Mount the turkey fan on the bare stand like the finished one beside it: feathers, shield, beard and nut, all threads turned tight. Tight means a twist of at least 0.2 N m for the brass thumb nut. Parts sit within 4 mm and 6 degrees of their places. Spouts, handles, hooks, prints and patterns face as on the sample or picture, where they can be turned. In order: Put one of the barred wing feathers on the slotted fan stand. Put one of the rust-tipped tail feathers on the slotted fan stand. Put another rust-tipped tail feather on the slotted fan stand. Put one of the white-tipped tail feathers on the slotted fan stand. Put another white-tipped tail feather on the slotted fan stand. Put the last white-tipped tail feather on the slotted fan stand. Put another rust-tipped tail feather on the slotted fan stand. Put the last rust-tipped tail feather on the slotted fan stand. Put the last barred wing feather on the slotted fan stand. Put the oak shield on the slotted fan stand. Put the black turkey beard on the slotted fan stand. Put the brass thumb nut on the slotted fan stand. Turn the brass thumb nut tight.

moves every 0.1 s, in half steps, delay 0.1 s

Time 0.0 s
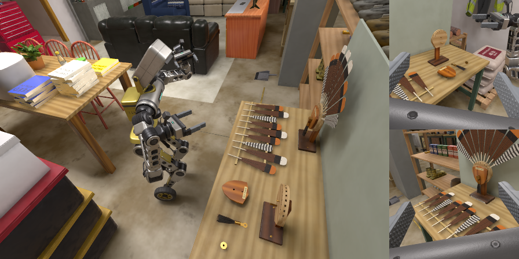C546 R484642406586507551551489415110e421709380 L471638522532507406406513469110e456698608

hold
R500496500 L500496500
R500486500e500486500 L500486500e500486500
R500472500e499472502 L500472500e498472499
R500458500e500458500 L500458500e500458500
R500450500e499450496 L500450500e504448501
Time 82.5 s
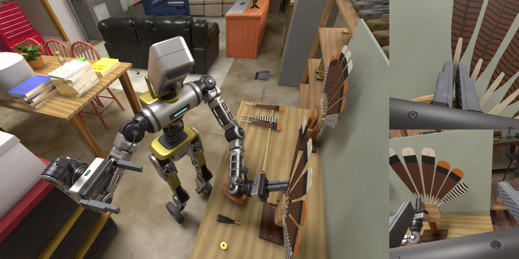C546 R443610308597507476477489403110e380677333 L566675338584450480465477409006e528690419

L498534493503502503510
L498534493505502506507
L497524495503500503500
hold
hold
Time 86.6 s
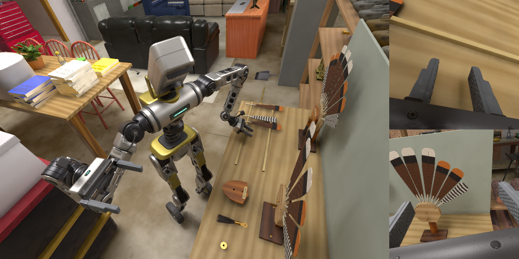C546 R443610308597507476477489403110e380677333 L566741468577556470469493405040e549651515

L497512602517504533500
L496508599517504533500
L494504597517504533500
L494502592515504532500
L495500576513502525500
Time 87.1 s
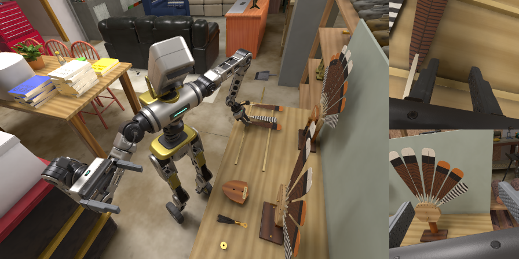C546 R443610308597507476477489403110e380677333 L565744496555581479466498406040e550629513

L496500553509502518500
L498500527505502510500
hold
hold
hold
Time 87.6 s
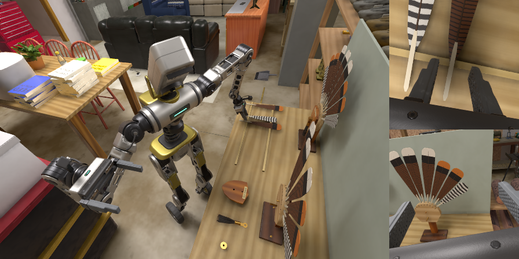C546 R443610308597507476477489403110e380677333 L565744508542589484464500407040e550623511

hold
hold
L499502496
hold
hold
hold
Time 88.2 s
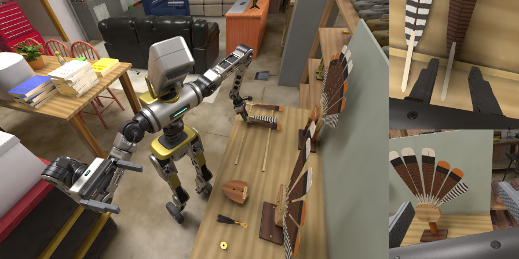C546 R443610308597507476477489403110e380677333 L564744507543589484464500407040e551624511

L501508503500500500480
L501520503
L502534501
L501542503
L501534503
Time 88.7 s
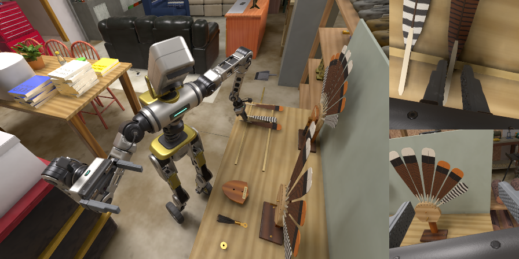C546 R443610308597507476477489403110e380677333 L565750508542589484464500407020e551628512

L502522501
L502512501
L500506500
hold
hold
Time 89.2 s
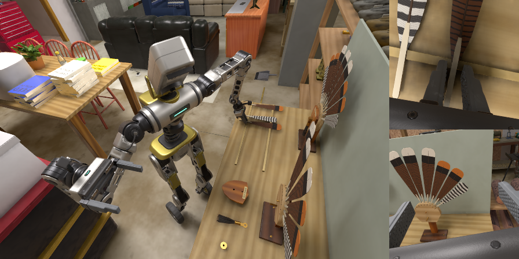C546 R443610308597507476477489403110e380677333 L565754508543589484464500407020e550634514

L500500500500500500480
hold
hold
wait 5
L499498502
hold
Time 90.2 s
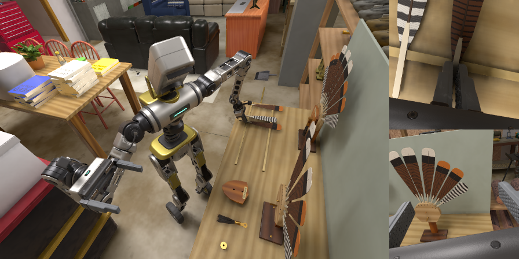C546 R443610308597507476477489403110e380677333 L565754508543589484464500407006e550634514

hold
hold
L500490500
L501478498
L502468488497498497500
L502466473493498489500
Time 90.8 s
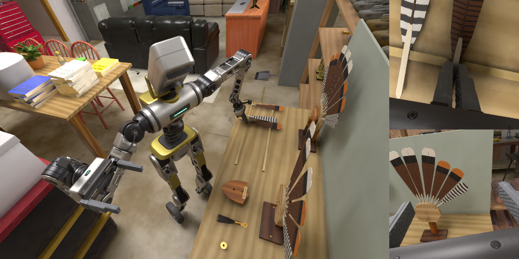C546 R443610308597507476477489403110e380677333 L565752508543589484464500407006e551631513

L506474449487496481500
L508484427483494476500
L509488413482492471500
L508486408481492469500
L509484406479492468500
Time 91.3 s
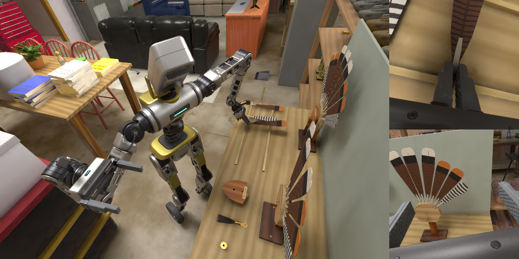C546 R443610308597507476477489403110e380677333 L566745493559577476469495405006e550633514

L508482404479492468500
L507478399479492468500
L505474399481492469500
L506468397480492471500
L506464395478492470500
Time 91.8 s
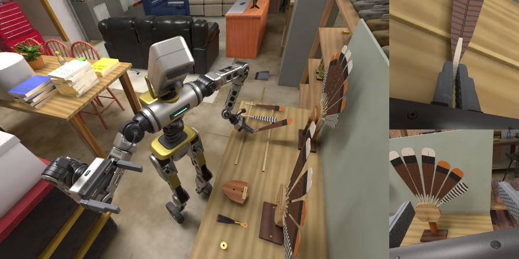C546 R443610308597507476477489403110e380677333 L568740466580551469473485405006e549652515

L504462394479492468500
L502460396480494471500
L502456396481494473500
L501452398483494474500e490580444
L501450399485494474500
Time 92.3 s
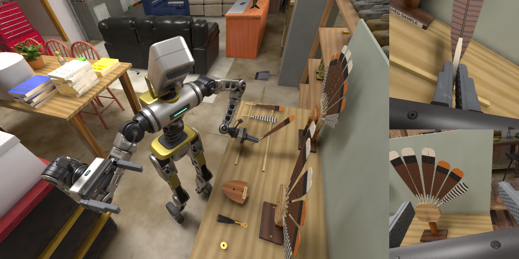C546 R443610308597507476477489403110e380677333 L569729437593521469474473407006e544677508

L501448399484494476500
L500446401484494478500
L497444403486496479500
L497442405488496479500
L498442407488496479500
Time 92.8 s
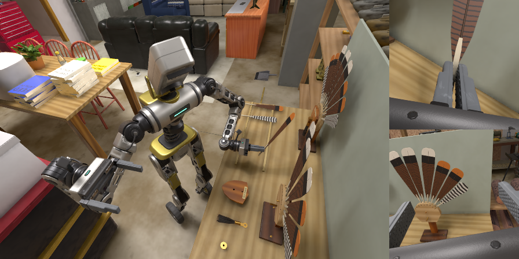C546 R443610308597507476477489403110e380677333 L568714409596495473473466410006e541695488

L497438409489496482500
L496436408488498484500e500512408
L496436408490498484500
L497434411490496484500
L496432413492496487500
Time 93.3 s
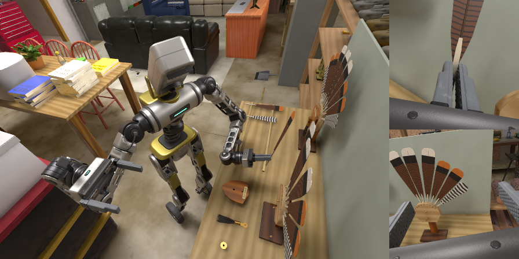C546 R443610308597507476477489403110e380677333 L567697384595476479471461413006e539701463

L496430415491498489500
L496430415491498489500
L495430417493498489500
L497436424495500490500
L501444431496500492500
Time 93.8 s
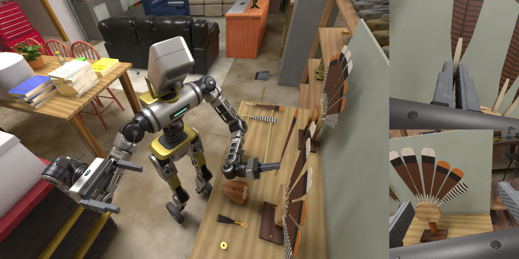C546 R443610308597507476477489403110e380677333 L566677360592464485469457415006e536697437

L510466449497500495500
L517488468499500497500
L519504481
L515512486
L507516490
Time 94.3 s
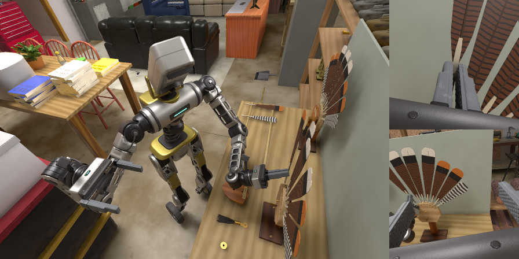C546 R443610308597507476477489403110e380677333 L569670347590459487468456416006e533691425

L501516492
L498516493
L497514495
hold
hold
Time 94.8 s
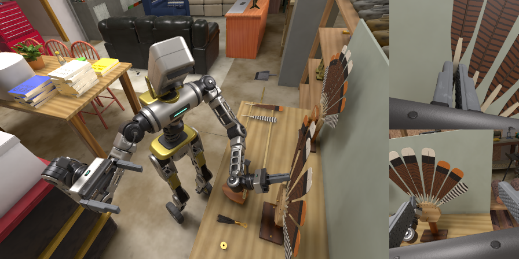C546 R443610308597507476477489403110e380677333 L569674345590459487468456416006e531691424

hold
L495514494
L494526487
L492532485
L492530487
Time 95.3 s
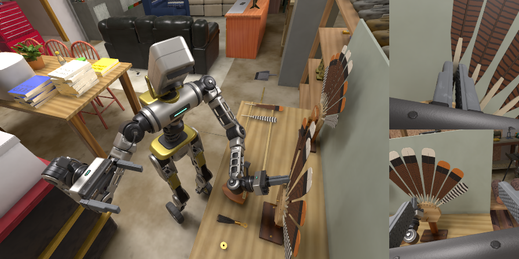C546 R443610308597507476477489403110e380677333 L569677344590459487468456416006e529691422

L492522491
L495514494500502500510
L496506499500500500507
L496502499
hold
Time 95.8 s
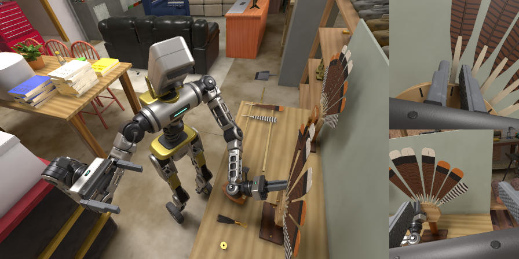C546 R443610308597507476477489403110e380677333 L568682342590459487467456416013e526691420

hold
hold
hold
hold
L487498506
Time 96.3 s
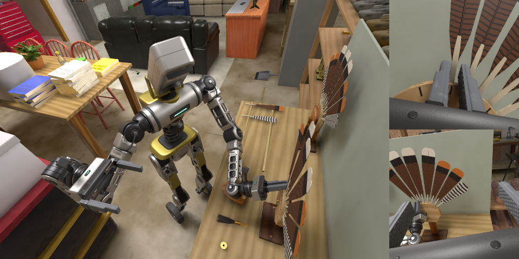C546 R443610308597507476477489403110e380677333 L567682342590459487468456416013e526691420

L472500514
L464506526501502503500e509516526
L464514541501502503527
L482528563503500503500
L500542580505500506500
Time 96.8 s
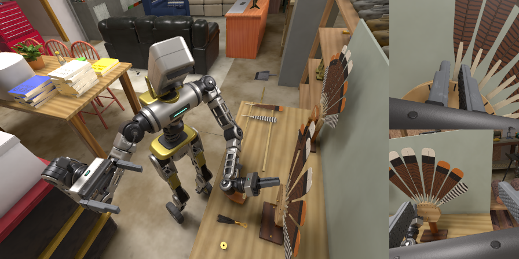C546 R443610308597507476477489403110e380677333 L560683347591460485467456416018e527695425

L511548590504502508500
L515550593505502510500e513534598
L516550593505502510500e506530600
L516548595506500508500e511516598
L516548595508502509500
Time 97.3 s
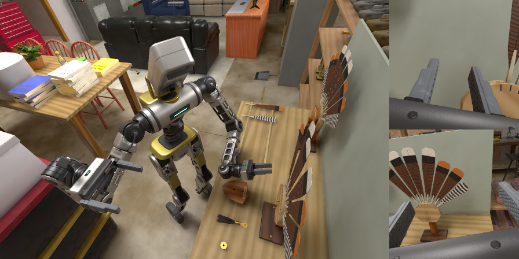C546 R443610308597507477477489403110e380677333 L563696372593469482469458415040e532704450

L516548595507502511500
L516546595506502513500
L515544597506502513500
L515544597508502513500
L515542597508502513500
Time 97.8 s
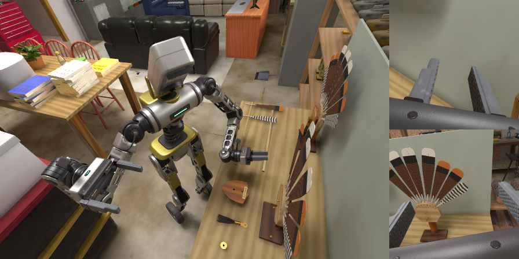C546 R443610308597507476477489403110e380677333 L568708398595480477471461413040e537702477

L515540599508502513500e518452581
L515540599510502516500
L515540599510502516500
L514538601510504516500
L512536600512504516500
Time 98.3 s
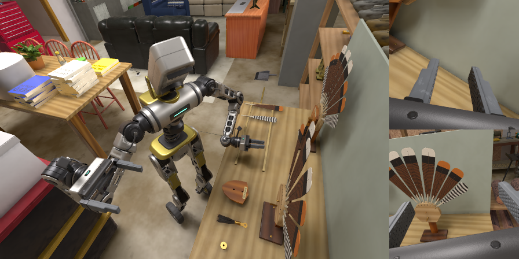C546 R443610308597507476477489403110e380677333 L572720425596495473473465410040e541688500

L512534600511504518500
L512532600511504518500
L513532603513504519500
L511530604513504519500
L511528604513504519500
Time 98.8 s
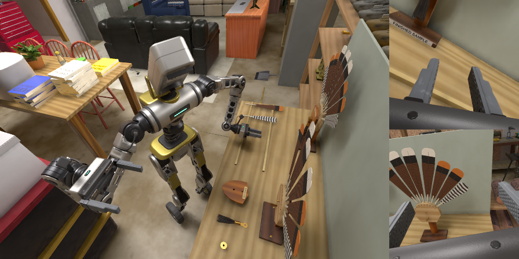C546 R443610308597507476477489403110e380677333 L576729454594515469474471408040e545667513

L511528604514504521500
L511526604514504523500
L508524606514504521500
L508522606516504522500
L508520607516504524500
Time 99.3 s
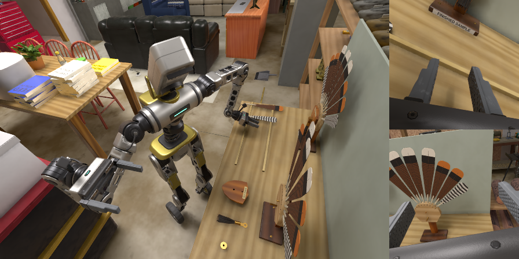C546 R443610308597507476477489403110e380677333 L579737482587537468475478406040e549648516

L508518607516506524500
L506518607515506526500
L506516607517506526500
L506512607517506526500
L505510609517506526500
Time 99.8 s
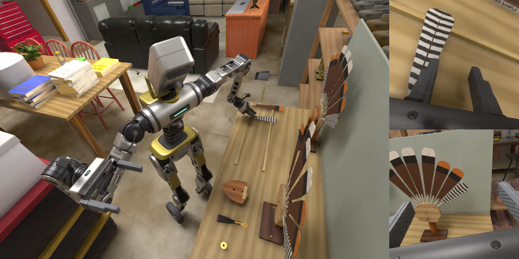C546 R443610308597507476477489403110e380677333 L581742512574560471473487405040e550638514

L503510608519506527500
L501508609519506527500
L501506609518506529500
L502504606518504529500
L502500587516504522500
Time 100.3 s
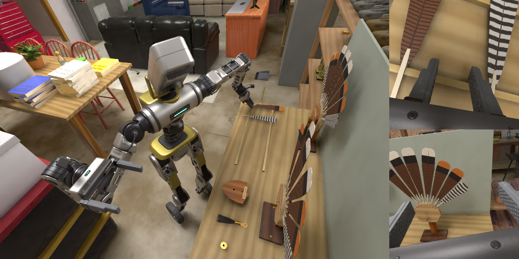C546 R443610308597507476477489403110e380677333 L582744542554581479469496405040e550639514

L500500561512504516500
L500500532
hold
hold
hold
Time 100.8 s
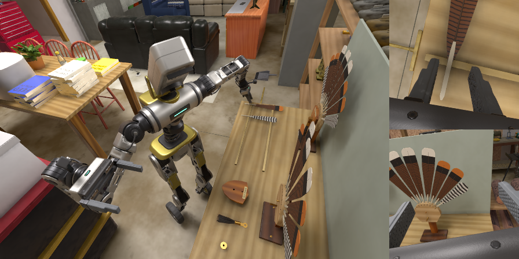C546 R443610308597507476477489403110e380677333 L583744556543589485467500406040e549643516

hold
hold
L503500499
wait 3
L500508500500500500480
L501520503500502500500
